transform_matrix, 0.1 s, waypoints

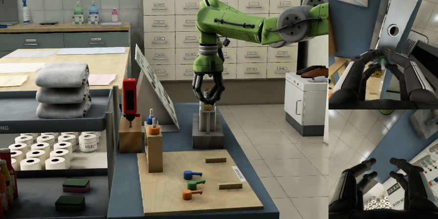R 433 -437 169, 0 0 -100, 63 78 0, 30, tips 19 -23 146, 18 23 147, -18 23 147, -18 -23 147. L 441 -67 145, 0 0 -100, -95 -31 0, 0, tips 19 4 146, 18 -7 146, -18 -8 145, -18 9 146. Base. Camera 433 1471 519, 9 -96 -26, -100 -9 -1
right matrix: -0.778 0.628 -0.004 0.433 0.628 0.778 0.000 -0.437 0.003 -0.002 -1.000 0.169; gripper: 0.030; thumb: 0.019 -0.023 0.146; index: 0.018 0.023 0.147; middle: -0.018 0.023 0.147; ring: -0.018 -0.023 0.147
left matrix: 0.314 -0.950 0.002 0.441 -0.950 -0.314 0.001 -0.067 -0.001 -0.002 -1.000 0.145; gripper: 0.000; thumb: 0.019 0.004 0.146; index: 0.018 -0.007 0.146; middle: -0.018 -0.008 0.145; ring: -0.018 0.009 0.146
base: 0.000 0.000 0.000

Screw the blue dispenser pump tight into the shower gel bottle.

right matrix: -0.778 0.628 -0.003 0.433 0.628 0.778 0.000 -0.437 0.002 -0.002 -1.000 0.169; gripper: 0.029
left matrix: 0.243 -0.970 0.001 0.442 -0.970 -0.243 0.002 -0.066 -0.002 -0.001 -1.000 0.147; thumb: 0.018 -0.007 0.139; index: 0.018 0.012 0.136; middle: -0.018 0.008 0.137; ring: -0.018 -0.011 0.136
